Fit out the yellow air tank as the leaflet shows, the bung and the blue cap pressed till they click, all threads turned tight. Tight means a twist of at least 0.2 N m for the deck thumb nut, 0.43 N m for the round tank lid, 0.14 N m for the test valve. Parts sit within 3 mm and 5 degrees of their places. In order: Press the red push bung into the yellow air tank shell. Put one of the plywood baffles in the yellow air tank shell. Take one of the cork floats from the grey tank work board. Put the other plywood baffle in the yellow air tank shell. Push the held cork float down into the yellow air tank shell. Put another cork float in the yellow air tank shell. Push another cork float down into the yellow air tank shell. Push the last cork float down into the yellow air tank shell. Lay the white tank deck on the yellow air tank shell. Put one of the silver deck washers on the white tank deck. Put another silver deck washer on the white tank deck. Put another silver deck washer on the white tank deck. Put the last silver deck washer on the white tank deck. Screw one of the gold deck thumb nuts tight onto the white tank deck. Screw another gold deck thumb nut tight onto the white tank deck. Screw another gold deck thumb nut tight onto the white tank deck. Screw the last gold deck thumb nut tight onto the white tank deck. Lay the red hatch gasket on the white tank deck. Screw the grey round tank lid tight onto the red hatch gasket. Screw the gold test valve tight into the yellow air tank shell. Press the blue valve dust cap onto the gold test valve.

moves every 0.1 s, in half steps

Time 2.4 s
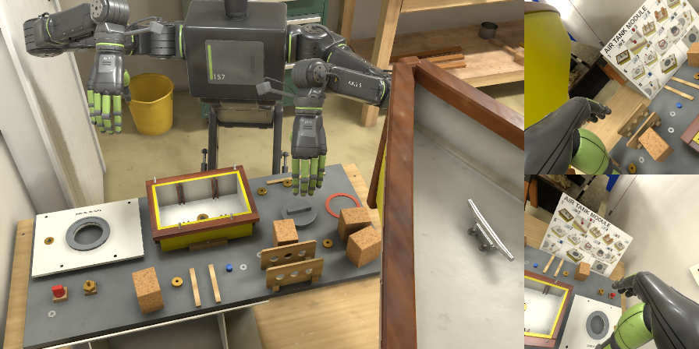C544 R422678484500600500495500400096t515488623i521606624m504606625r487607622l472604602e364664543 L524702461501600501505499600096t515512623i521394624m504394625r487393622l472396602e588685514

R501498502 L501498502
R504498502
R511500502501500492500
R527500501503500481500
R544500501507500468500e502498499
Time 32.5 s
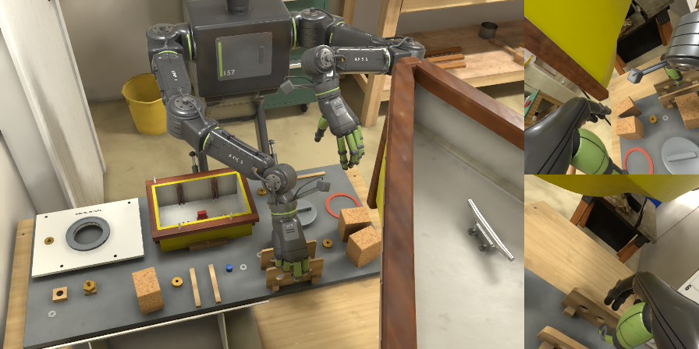C544 R521750429500600500524500403028t515526624i524568625m506568626r490540566l478539559e455692500 L546709486500600500447500585096t515512623i521394624m504394625r487393622l472396602e596678546

R497498502
Rt500505500i500495500m500495500
hold
Rt500505500i500495500m500494500
Rt500504500i500495500m500494500
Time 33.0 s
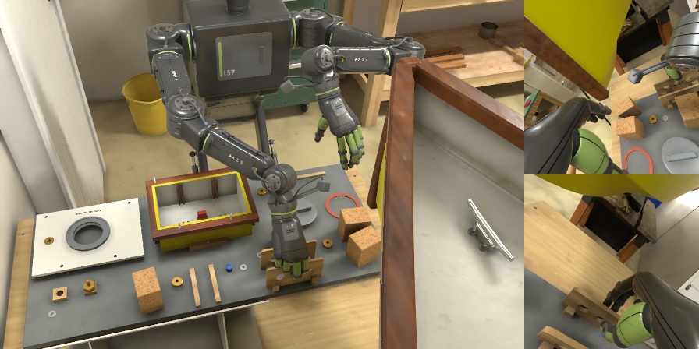C544 R521750429500600500524500403017t515531624i524563625m506562626r490540566l478539559e455692499 L546709486500600500447500585096t515512623i521394624m504394625r487393622l472396602e596678546

Rt500504500i500495500m500494500
Rt500504500i500495500m500494500
Rt500505500i500495500m500494500
Rt500505500i500495500m500494500
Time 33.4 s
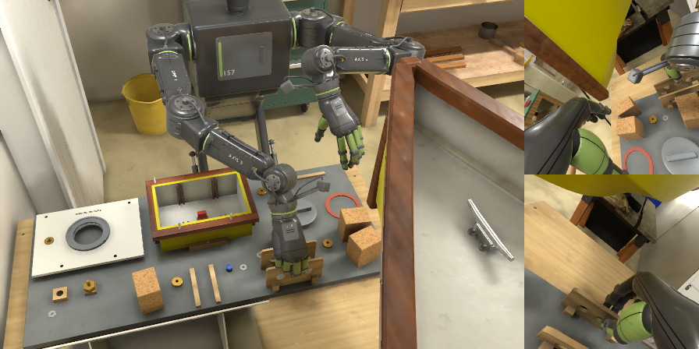C544 R521750429500600500524500403005t515536625i524556626m506555626r490540566l478539559e455692499 L546709486500600500447500585096t515512623i521394624m504394625r487393622l472396602e596678546

Rt500505500i500494500m500495499
Rt500502500i500497500m500498499
Rt502520492i498492496m499490494r500500499l501500499
Rt505538480i496484492m498482489r500500497l501500497
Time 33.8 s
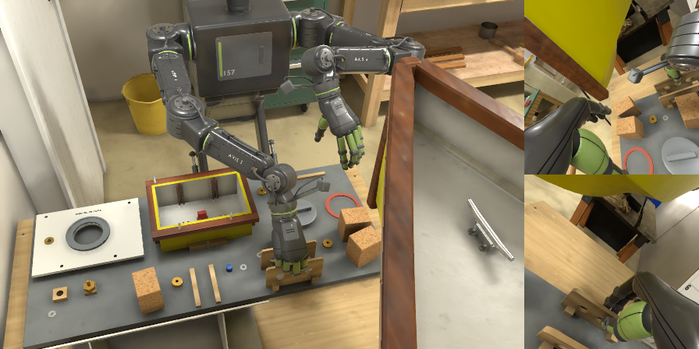C544 R521750428500600500524500403001t515538625i524553625m506553626r490540565l479539559e455692499 L546709486500600500447500585096t515512623i521394624m504394625r487393622l472396602e596678546

Rt508547468i494478487m498476484
Rt507545470r500500497l501500497
Rr500500497
Rl500500498
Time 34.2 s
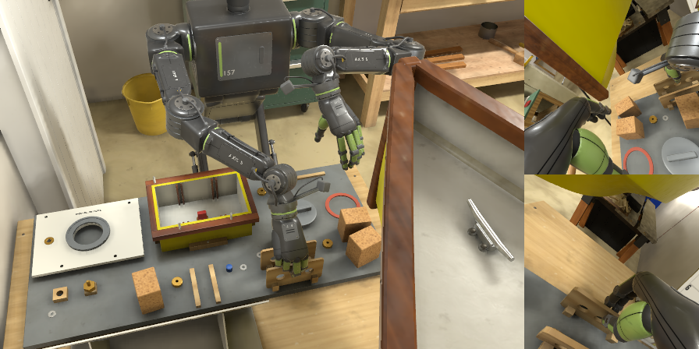C544 R521750428500600500524500403000t515539624i524554625m506553626r490540561l479539555e455692499 L546709486500600500447500585096t515512623i521394624m504394625r487393622l472396602e596678546

Rr500500497l500500498
hold
Rm498476484r500501497l500501498
hold
hold
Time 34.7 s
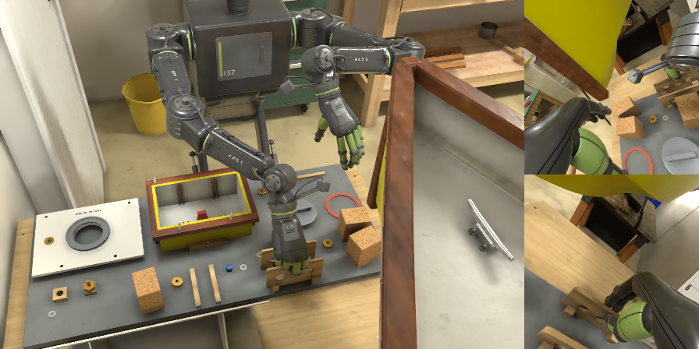C544 R521750428500600500524500403000t515539624i524554625m506553626r490541558l479540552e455692499 L546709486500600500447500585096t515512623i521394624m504394625r487393622l472396602e596678546

R496496505r500501499l500501499
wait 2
Rr499501499l500501499
hold
R498496504
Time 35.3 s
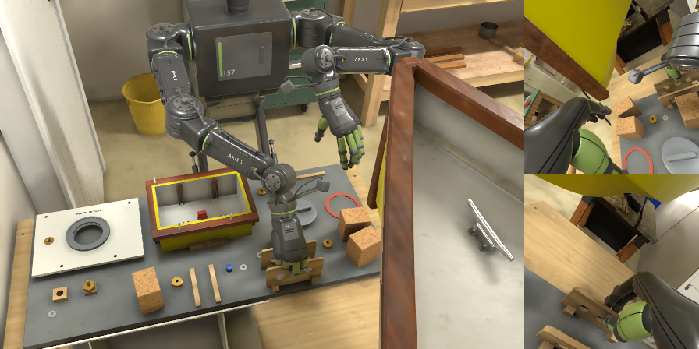C544 R521750429500600500524500403000t515539624i524554625m506553626r490542556l478542551e454692499 L546709486500600500447500585096t515512623i521394624m504394625r487393622l472396602e596678546

R498484504
R495468503500498500500e500480497
R485450506500496500500e483468493
R472436509502490499500
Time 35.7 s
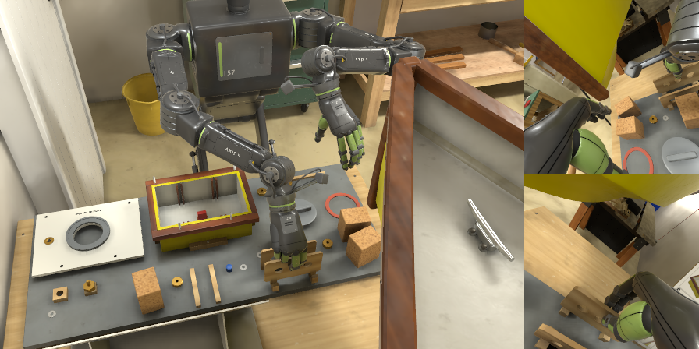C544 R520742429500600499526500404000t515539624i524554625m506553626r490542556l478542551e452688499 L546709486500600500447500585096t515512623i521394624m504394625r487393622l472396602e596678546

R456424514502474499500
R443414516500458500500
R432406518501448502500
R427404521501444502500
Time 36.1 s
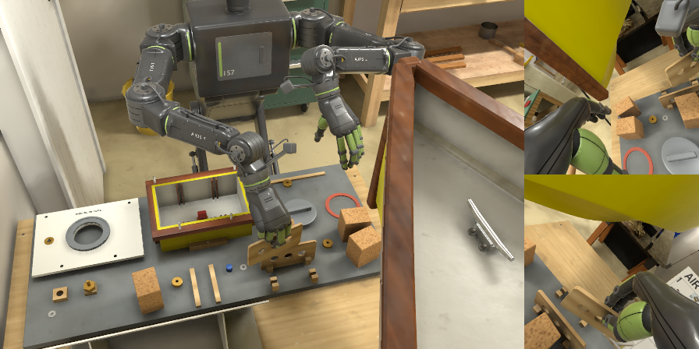C544 R509727432500600500551500414000t515540624i524554625m506553626r490542556l478542551e434680497 L546709486500600500447500585096t515512623i521394624m504394625r487393622l472396602e596678546

R417412528502442499500e406480509
R409432541502442499500e407486514
R403456553500442500500
R398482564502442499500
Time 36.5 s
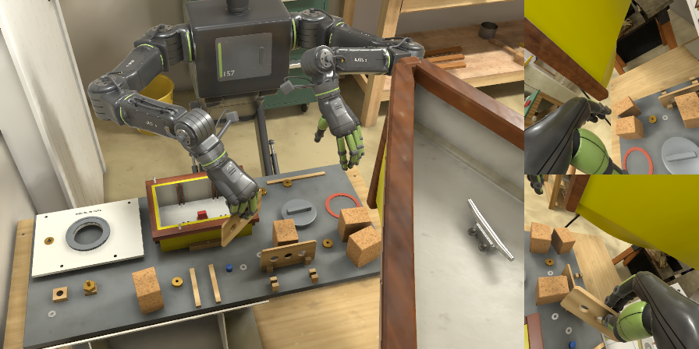C544 R488712442500600499585500447000t515540624i524554625m506553626r490542556l478542551e412678499 L546709486500600500447500585096t515512623i521394624m504394625r487393622l472396602e596679546

R398500571503440500500
R403516577503440500500
R409526580503442500500
R414530579503442500500e429526542
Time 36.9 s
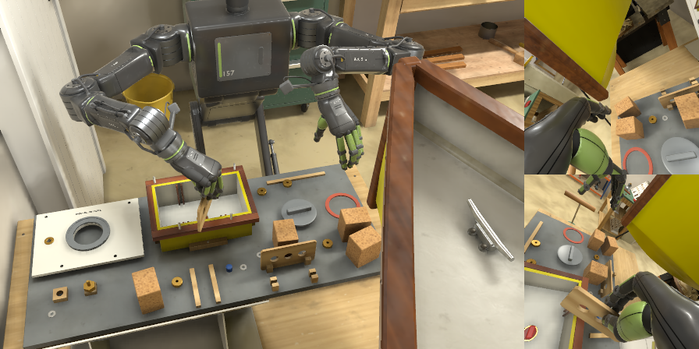C544 R467716458500600500599500488000t515540624i524554625m506553626r490542556l478542551e393685507 L546709486500600500447500585096t515512623i521394624m504394625r487393622l472396602e596678546

R420532578500444500500
R431528572500450500500
R443524559503462500500
R458518544503474500500
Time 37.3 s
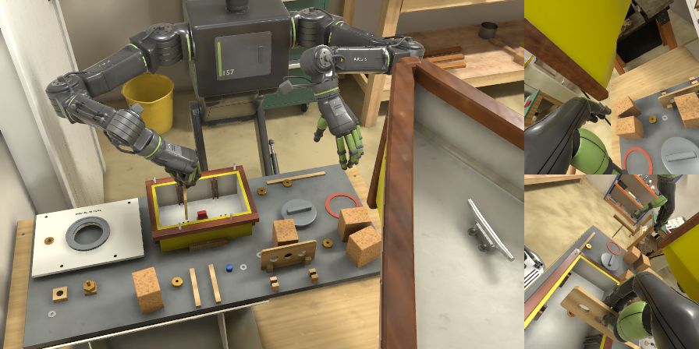C544 R453721472500600499598500520000t515540624i524554625m506553626r490542556l478542551e381689515 L546709486500600500447500585096t515512623i521394624m504394625r487393622l472396602e596678546

R471514532503486500500
R482508523
R490502514
hold
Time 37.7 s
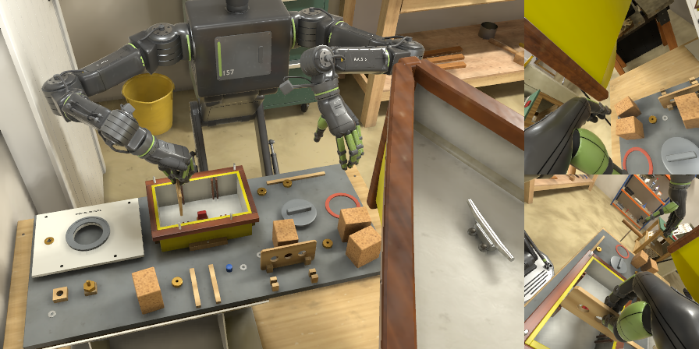C544 R449723476500600500597500524000t515540624i524554625m506553626r490542556l478542551e377690519 L546709486500600500447500585096t515512623i521394624m504394625r487393622l472396602e596678546

R501498502
hold
hold
hold
R504498502
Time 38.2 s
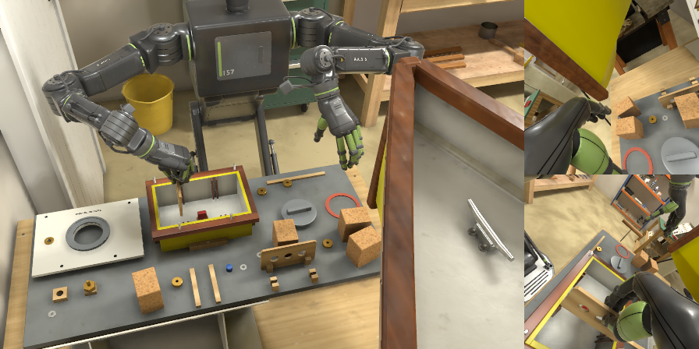C544 R449723475500600500597500524000t515540624i524554625m506553626r490542556l478542551e377690519 L546709486500600500447500585096t515512623i521394624m504394625r487393622l472396602e596678546

Rt507543471i494476487m498475483r500501499
hold
R501498502
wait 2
R502500503
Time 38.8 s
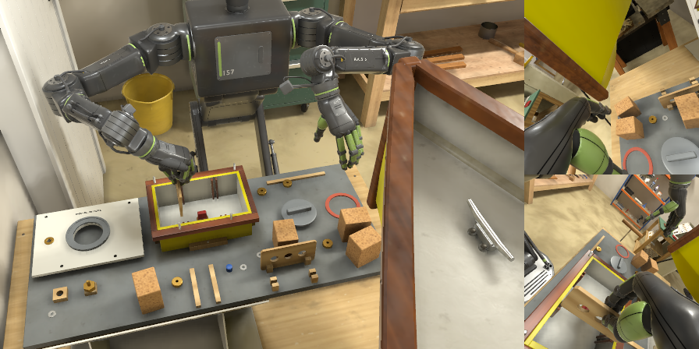C544 R450723475500600500597500524000t515539624i523554625m506553626r490543556l478542551e378690519 L546709486500600500447500585096t515512623i521394624m504394625r487393622l472396602e596678546

R504504502498498497500
R504506502498498494500
R504508502498498494500
R502510503499498496500
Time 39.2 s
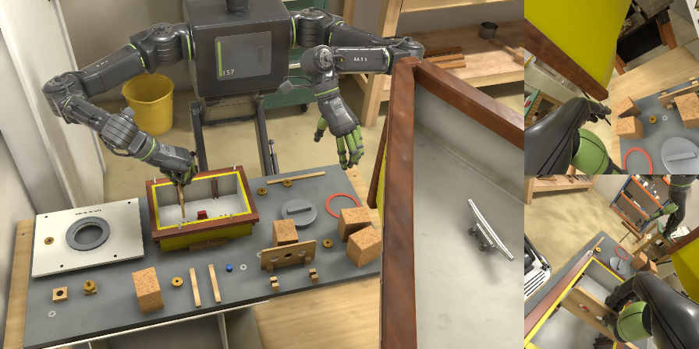C544 R450725475504600499597497525000t515539624i523554625m506553626r490543556l478542551e377691519 L546709486500600500447500585096t515512623i521394624m504394625r487393622l472396602e596678546

R501508502
R501508502499500498500
R502508503
R501508502
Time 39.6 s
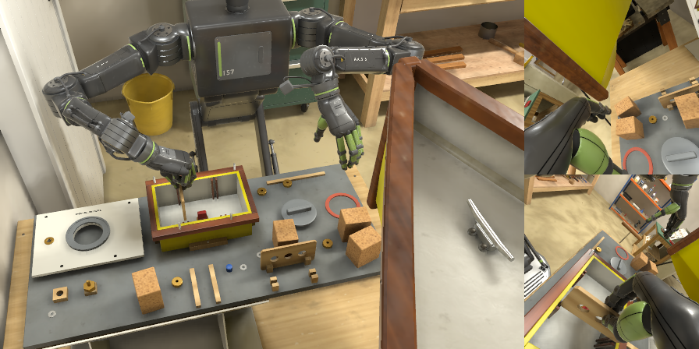C544 R451727475505600499596495526000t515539624i523554625m506553626r490543556l478542551e376692520 L546709486500600500447500585096t515512623i521394624m504394625r487393622l472396602e596678546

R501508502
R500508503
R501508504
R501508502
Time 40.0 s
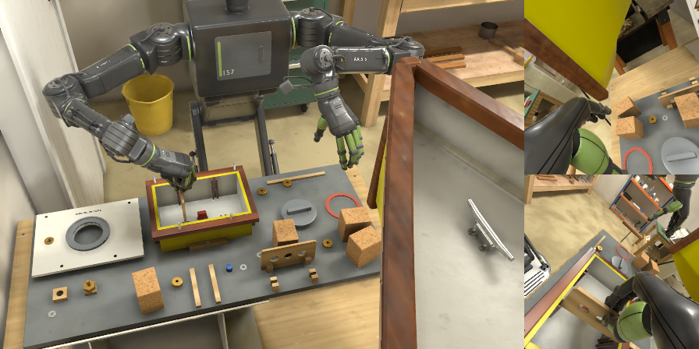C544 R451730475505600499596495526000t515539624i523554625m506553625r490543556l478542551e376693520 L546709486500600500447500585096t515512623i521394624m504394625r487393622l472396602e596678546

R500510500
R501498502
R502494499
hold
